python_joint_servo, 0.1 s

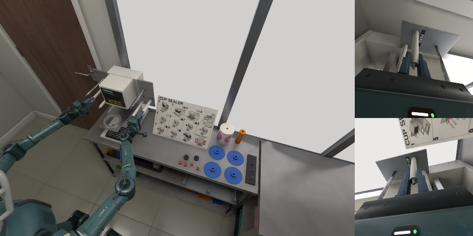R joints 79 10 -89 50 -18 -35 13, 800 -71 220, 100 9 0, 0 0 -100, 16. L joints 61 39 -56 66 -5 -12 -22, 768 301 220, 99 -15 0, 0 0 100, 17. Torso joints 342. Base. Camera 196 -567 1077, 60 24 -76, 41 -91 3
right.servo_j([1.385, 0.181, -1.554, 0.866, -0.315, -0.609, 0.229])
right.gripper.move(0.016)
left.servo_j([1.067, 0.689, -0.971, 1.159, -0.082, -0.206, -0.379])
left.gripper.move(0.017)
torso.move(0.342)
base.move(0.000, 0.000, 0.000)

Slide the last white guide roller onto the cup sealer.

right.servo_j([1.386, 0.164, -1.552, 0.833, -0.321, -0.593, 0.236])
right.gripper.move(0.000)
left.servo_j([1.074, 0.673, -0.970, 1.131, -0.086, -0.193, -0.381])
left.gripper.move(0.000)
